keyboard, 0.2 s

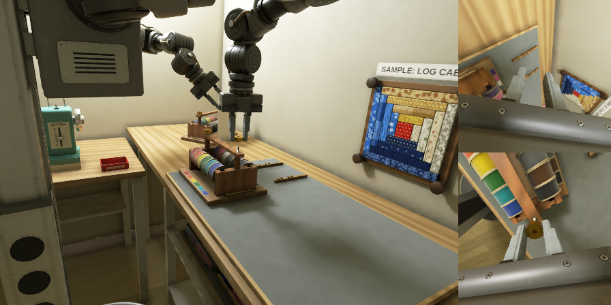R 35 201 773, 0 100 0, 98 0 22, 26. L -19 158 1097, 71 71 1, 71 -71 3, 30. Base. Camera 1206, 1 31 95, 100 -4 0

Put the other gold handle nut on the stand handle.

R> a1 f1 x26
